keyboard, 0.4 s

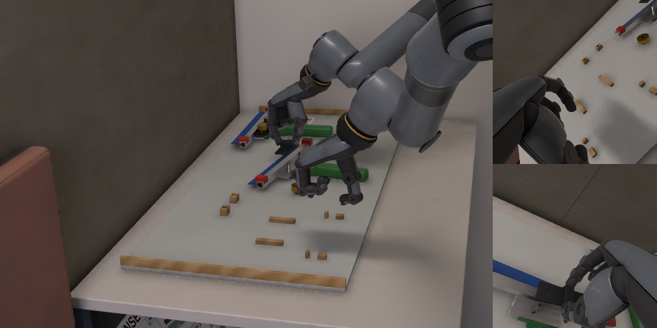R 59 573 1627, -1 100 0, -77 -1 64, 9, tips 16 28 123, 25 63 125, 6 45 63, -13 42 56. L 105 549 1236, 1 100 0, 88 -1 -47, 30, tips 18 -15 108, 27 -78 109, 6 -44 75, -13 -40 67. Camera 650, -2 36 93, 100 5 0

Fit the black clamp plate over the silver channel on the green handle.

R> d1 f8 w8 e4 x9 thumb 1 1 0 ring 0 1 0 L> x1
